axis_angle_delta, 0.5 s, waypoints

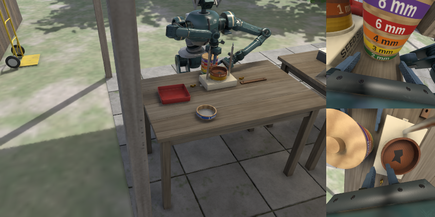R 369 -55 159, -2 1 -100, 87 49 -1, 30. L 259 55 24, 0 -90 -43, -100 -1 0, 110. Base. Camera 1970 -870 1014, -78 21 -59, 27 96 -2

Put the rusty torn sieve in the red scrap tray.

right position: 0.4 0.2 -5.0; rotation: -0.88 -0.19 0.44 1.0
left position: 0.0 0.0 0.0
base: 0.0 0.0 0.0
